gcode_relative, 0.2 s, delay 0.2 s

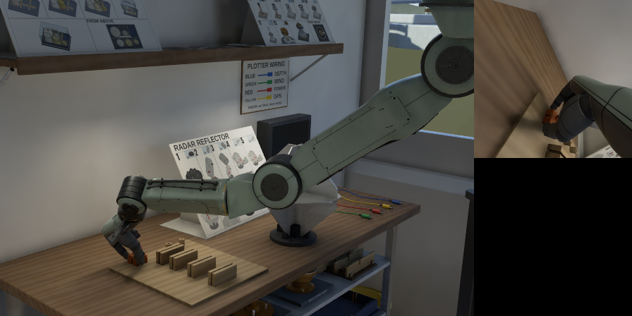R 629 -501 33, -38 -27 -88, 58 -82 0, 19, tips 19 29 149, 20 81 151, 8 53 90, -13 48 79. Base. Camera 745 990 651, -25 -94 -23, -97 25 2

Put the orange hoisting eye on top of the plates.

G91 G1 X0.0 Y0.0 Z0.0 A0.0 B0.0 C0.0 S1.4
M100 (thumb) 1.0 9.6 -3.1
M100 (index) 2.1 -9.0 -3.2
M100 (middle) 0.0 -0.5 -1.5
M100 (ring) 0.0 0.0 -1.5
